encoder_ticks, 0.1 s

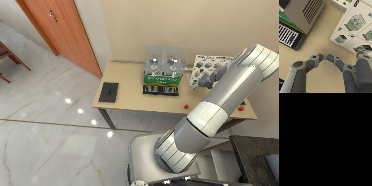R joints 57 51 10 92 16 31 -2, 554 -445 125, 38 3 -92, 21 -98 5, 10, tips 0 -19 175, 30 106 171, 0 14 177, -30 107 171. Torso joints 823. Base. Camera 11 146 921, 56 -8 -82, -15 -99 0
2692,2626,2162,3090,2227,2405,2027,10,0,-19,175,30,106,171,0,14,177,-30,107,171,823,0,0,2048

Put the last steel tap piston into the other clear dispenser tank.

2630,2545,2127,3154,2248,2394,2118,0,0,-5,169,30,108,171,0,-10,166,-30,107,170,823,0,0,2048
